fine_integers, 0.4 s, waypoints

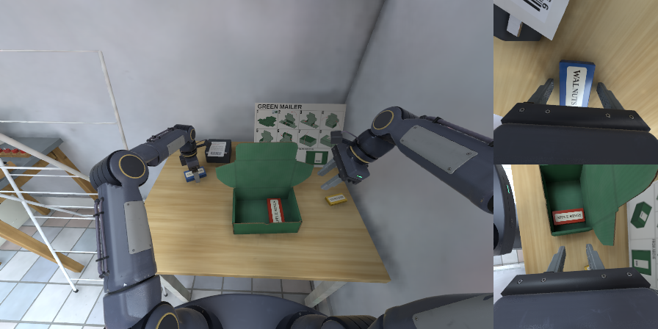R 432 -218 1021, 13 38 -92, 99 -1 14, 40. L 636 270 815, 0 0 -100, -89 -45 0, 85. Base. Camera 56 3 1431, 73 3 -69, 4 -100 0
43215,-21848,102125,-20394,-20863,-5537,3983,63641,27020,81521,-26752,16418,-17,8512,0,0,0

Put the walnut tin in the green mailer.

43218,-21855,102124,-20393,-20863,-5537,3983,63630,26982,81569,-26755,16419,-29,4712,10,-5,0
